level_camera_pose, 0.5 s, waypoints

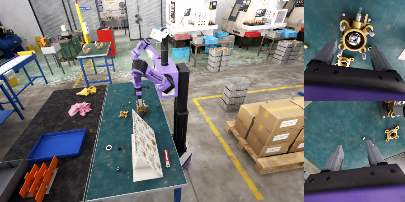R -177 651 1470, 0 100 0, -17 0 -99, 55. L -157 827 1249, 2 100 0, 13 0 -99, 80. Base. Camera 982, -3 55 83, 100 6 0
R456663618500600500483500401055 L461707562502600500513500401080 B500500500

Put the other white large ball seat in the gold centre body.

R456663617 L442703543502600498514498401080
